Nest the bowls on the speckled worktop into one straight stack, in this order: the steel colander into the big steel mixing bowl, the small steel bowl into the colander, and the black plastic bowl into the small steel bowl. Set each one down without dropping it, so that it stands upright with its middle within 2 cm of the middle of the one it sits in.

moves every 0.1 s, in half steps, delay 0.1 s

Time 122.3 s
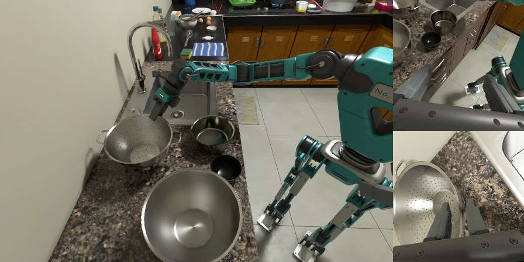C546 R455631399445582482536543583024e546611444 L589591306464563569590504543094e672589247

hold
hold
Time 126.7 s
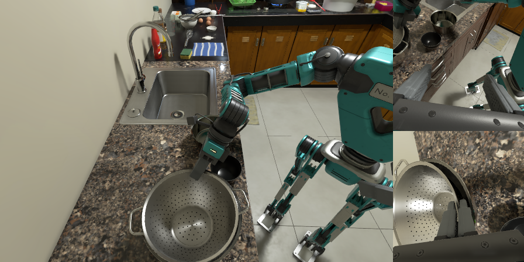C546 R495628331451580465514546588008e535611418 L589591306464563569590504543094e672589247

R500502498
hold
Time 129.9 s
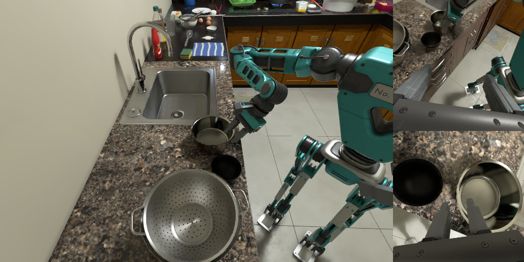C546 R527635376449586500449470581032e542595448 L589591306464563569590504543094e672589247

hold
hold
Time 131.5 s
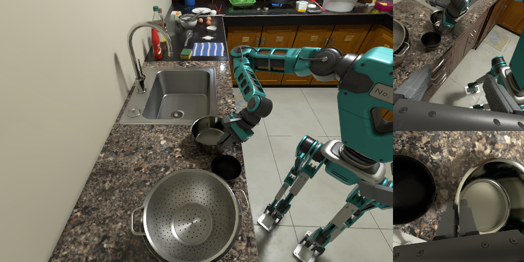C546 R519648376449586500448470580010e544596450 L589591306464563569590504543094e672589247

hold
hold
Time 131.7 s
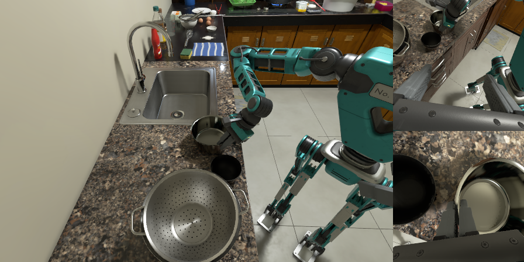C546 R519648376449586500449470580010e544596450 L589591306464563569590504543094e672589247

hold
R500478498
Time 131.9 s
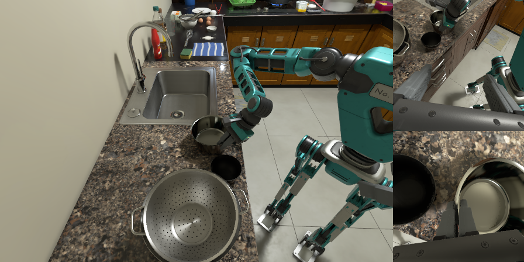C546 R519648376449586500449470580010e544596449 L589591306464563569590504543094e672589247

R500454496498498500500
R498432486500492500500
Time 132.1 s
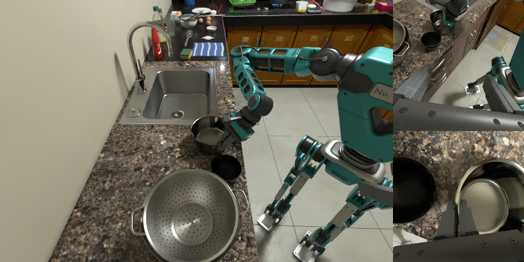C546 R520644376450586499448470580010e544596449 L589591306464563569590504543094e672589247

R495418472500486502500
R493412458500482502500
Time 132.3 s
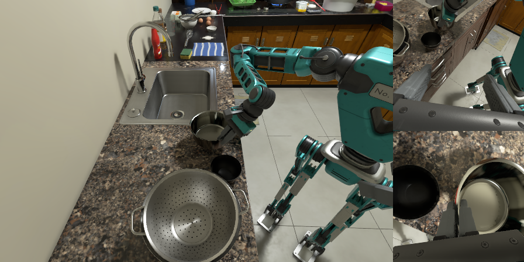C546 R519636374450586497445470578010e543594449 L589591306464563569590504543094e672589247

R493412450502478500500e469506447
R491414440500476500500
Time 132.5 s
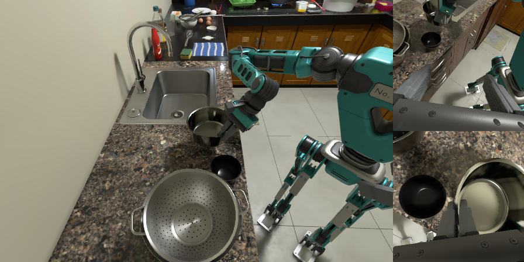C546 R519626369450586493439470574010e541595445 L589591306464563569590504543094e672589247

R492420434500474502500e466496431
R492428426500472502500e468478431
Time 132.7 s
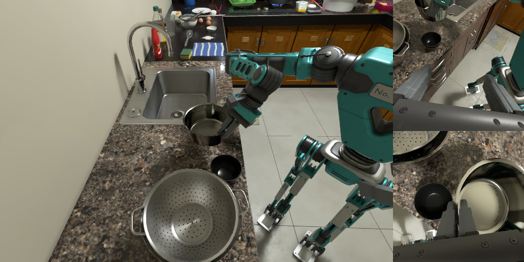C546 R517615360451586487431470566010e535595434 L589591306464563569590504543094e672590247

R490434418500472502500e472460435
R488446412500470500500e476462431
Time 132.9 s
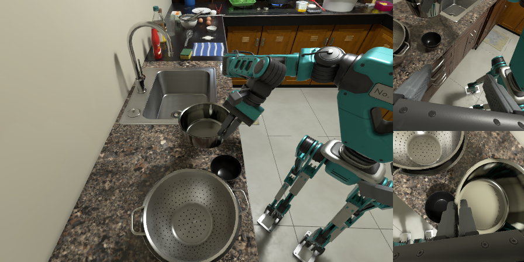C546 R517609353452586483425470560010e533593430 L589591306464563569590504543094e672589247

R488460406498470500500e482478424
R488474400498470502500e486492420
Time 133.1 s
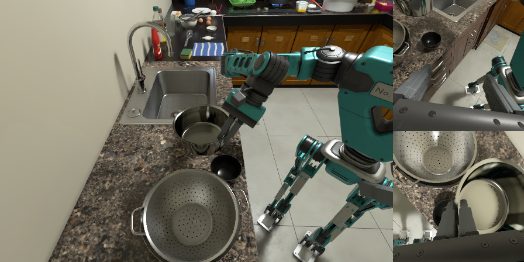C546 R515604343455587478419471550010e531589423 L589592306464563569590504543094e672589247

R487484396498472502500
R487498396500472502500
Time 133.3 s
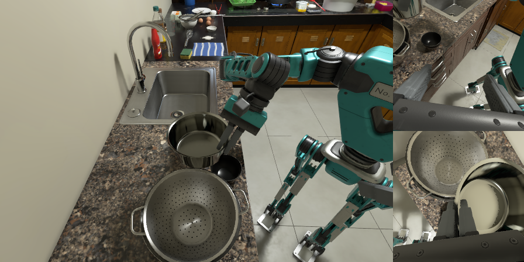C546 R514602332458586473414471541010e529588414 L589592306464563569590504543094e672589247

R488510398500474502500
R488526402498476502500
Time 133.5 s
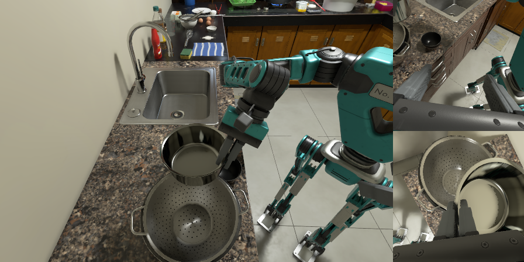C546 R513602320461586469410471531010e529587405 L589591306464563569590504543094e672589247

R488542410498478502500
R492560432498480502500
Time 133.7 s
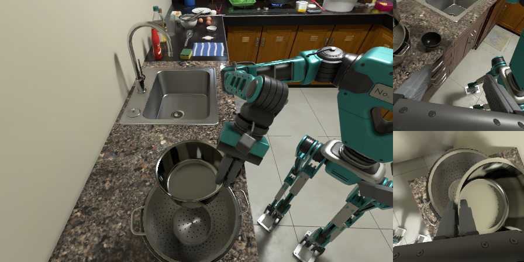C546 R511605309464586465407471523010e529588397 L589591306464563569590504543094e672589247

R495572452498484502500
R497564476500492500500
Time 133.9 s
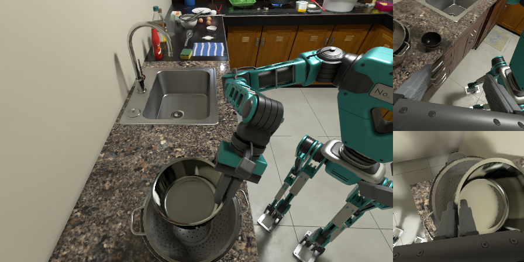C546 R511612302466586462406470516010e530591392 L589591306464563569590504543094e672589247

R498548492500496500500
R498526498
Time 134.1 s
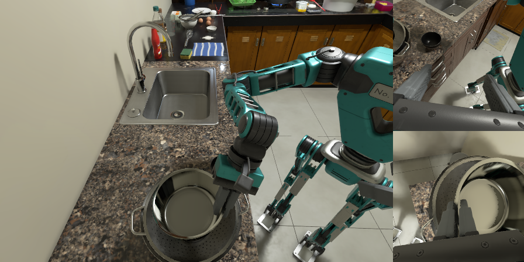C546 R510619300467586461405471514010e531594391 L589591306464563569590504543094e672589247

hold
hold
